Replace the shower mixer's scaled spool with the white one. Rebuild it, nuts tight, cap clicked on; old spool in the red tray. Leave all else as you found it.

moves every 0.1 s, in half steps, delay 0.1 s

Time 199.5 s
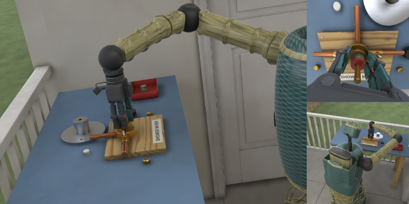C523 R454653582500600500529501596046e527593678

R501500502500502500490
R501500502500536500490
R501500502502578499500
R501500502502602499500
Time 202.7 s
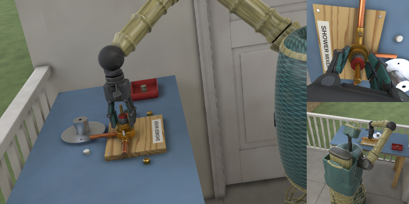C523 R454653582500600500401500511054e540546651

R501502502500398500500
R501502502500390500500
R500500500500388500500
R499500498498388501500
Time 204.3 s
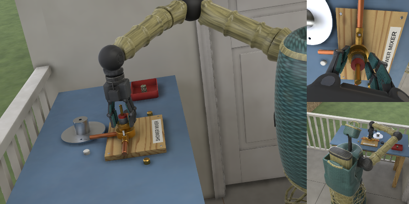C523 R454653582500600500600500498054e530583676

R501500497500394500500
R499500498500394500500
R500500500502394499500
R500500500502394499500
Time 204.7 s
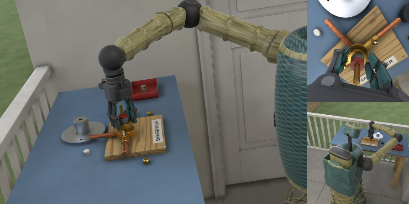C523 R454653582500600500578500562054e528588677

R500500500500398500500
R500500500500432500500
hold
R499500498500496500500
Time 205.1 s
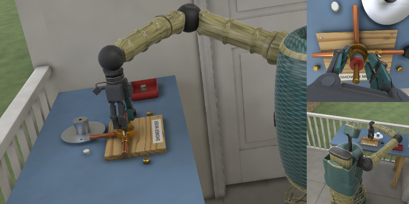C523 R454653582500600500529500596054e527593678

hold
hold
R502500499500502500460
R502500499500500500460
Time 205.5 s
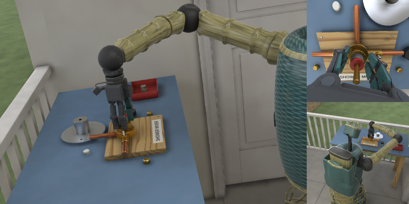C523 R454653582500600500529500596051e527593678

R500500500500500500460
R501500502500500500490
R501500502500506500490
R501500502500538500490
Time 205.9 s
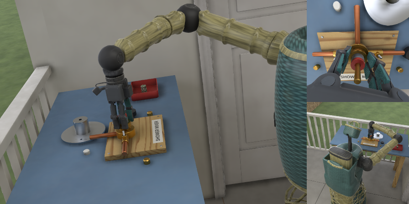C523 R454653582500600500530500595046e527593678

R501500502500578500500e503486497
R501500502500600500500
R501500502500604500500
R501500502500604500500
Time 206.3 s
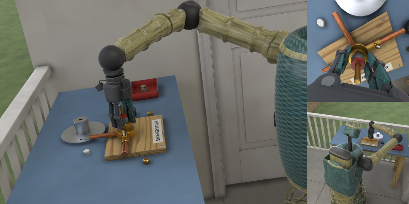C523 R454653582500600500576500565046e528590678

R501500502500604500500
R501500502500604500500
R501500502500604500500
R501500502499604498500e508472491
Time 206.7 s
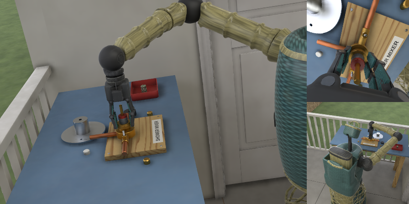C523 R454653582500600500599500485046e530582675

R501500502499606498500
R501500502499604498500
R501500502499604498500
R501500502499604498500
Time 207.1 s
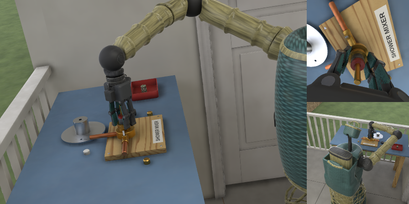C523 R454653582499600500560500420046e532574672

R500500500499604498500
R500500500499604498500e509468482
R500500500499606498500
R501500502500604500500
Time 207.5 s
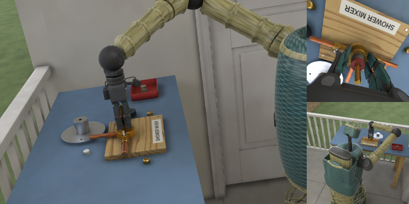C523 R454654582500600500497500400046e533569669

R501500502500600500500
R501500502500576500500
R500500500500548500500
R500500500500534500500
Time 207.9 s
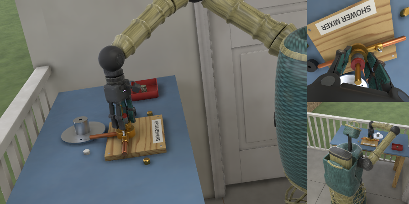C523 R454654582500600500437500423046e535560663

R500500500500532500500
R500500500500532500500
R500500500500530500500
R500500500500532500500
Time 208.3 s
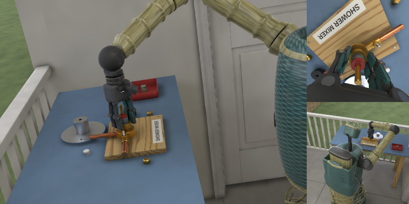C523 R454654582500600500423500437046e536558662

R500500500500532500500
R500500500500524500500
R500500500500496500500
hold
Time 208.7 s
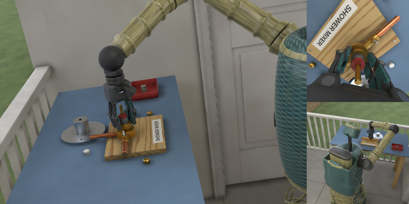C523 R454654582500600500415500447047e537556660

hold
hold
hold
R500500500500510500500
R500500500500520500500
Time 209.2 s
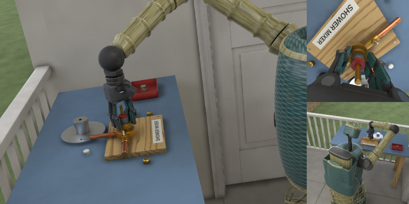C523 R454654582500600500415500447046e537556660

R500500500500520500500
hold
hold
R500500500500506500516
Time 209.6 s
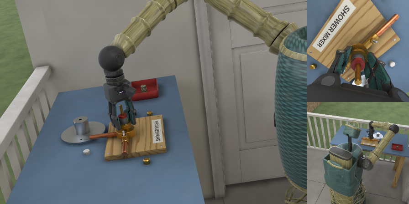C523 R454654582500600500412500453046e537555660

hold
hold
hold
R499496498
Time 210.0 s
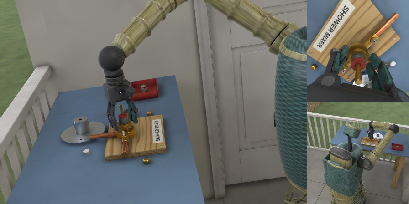C523 R454654582500600500411500454063e537555659

R499480498
R498464501500494500500
R490466508500462500500
R477476514500428500515
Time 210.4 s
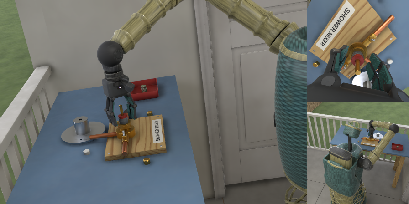C523 R453648583500600500417500445063e538555661

R459486522500410500500
R448488528500406500500
R443492532501408502500
R441494533501408502500
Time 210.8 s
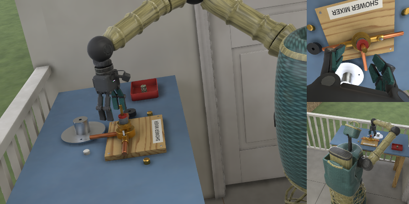C523 R442645588500600500470500405078e533565665

R440496535500408500500
R438498536500408500500
R436500535501410502500
R438502534501410502500
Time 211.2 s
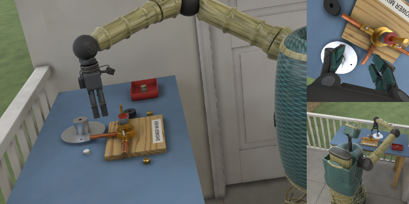C523 R429644596501600499537499407078e527576666

R439504533501408502500
R441504533501408502500
R446506529501408502500
R452508527501410502500
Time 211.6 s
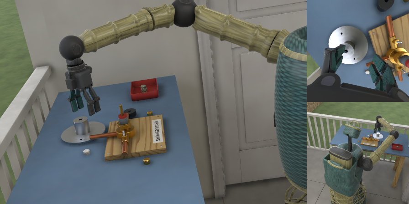C523 R418645602501600499583499444078e522584665

R463510521501418502500
R475514513503432501500
R487514505501456502500
R496512501501480502500
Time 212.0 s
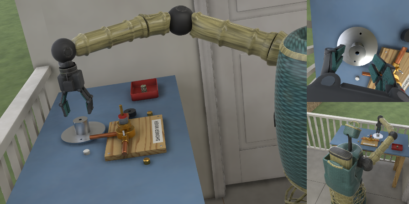C523 R410648606500600500600500499078e517591662

R501508502
hold
hold
R500500500
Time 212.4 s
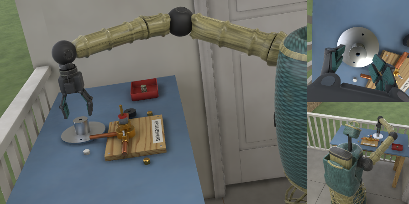C523 R410649606500600500600500502078e517592662

hold
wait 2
R500514500500500500492
R500530500
R500540500
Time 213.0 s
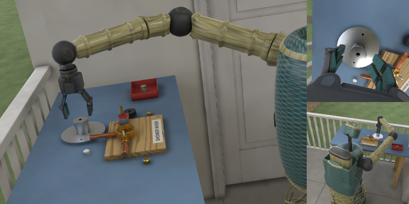C523 R410651606500600500600500502069e517593663

R500538500
R500530500
R500522500
R502512499
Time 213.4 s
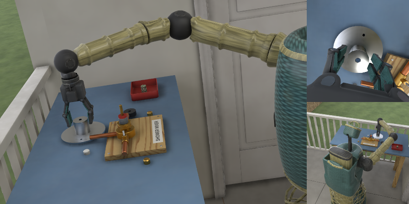C523 R410659607500600500600500502070e517596664

hold
hold
R500500500500500500460
R500500500500500500460
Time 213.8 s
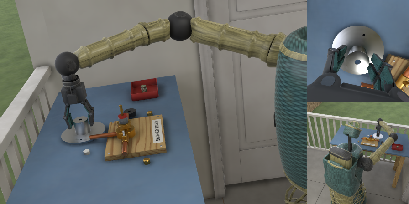C523 R410660606500600500600500502070e517596664

R500500500500500500460
R499498498500500500490
R499498498500500500490
R500498500500500500490
hold
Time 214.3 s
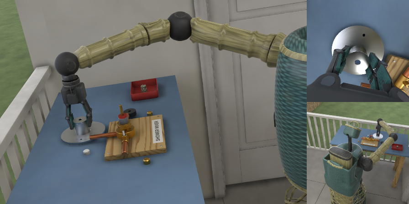C523 R410660607500600500600500502054e517597664

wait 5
R499484498
R501466497
R507436496
R516412490
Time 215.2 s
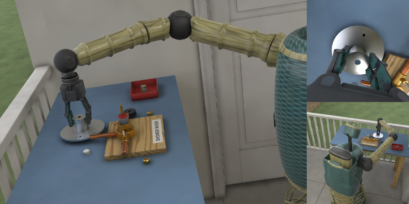C523 R410656606500600500600500501054e517595663

R532400481
R547402471
R564410464
R574418458
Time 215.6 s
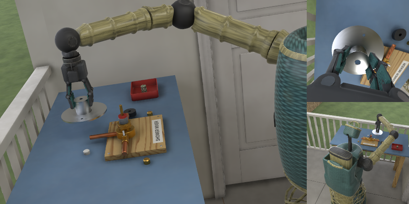C523 R420633601499600500600501501054e523582665

R581430453
R586442450
R591456446
R593468445
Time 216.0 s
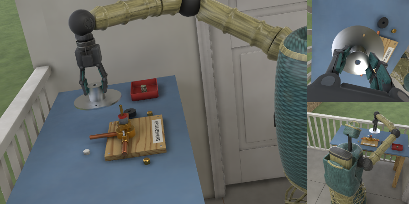C523 R438621590499600500600501501054e530572669

R586496450
R574526456
R544550474
R516562490
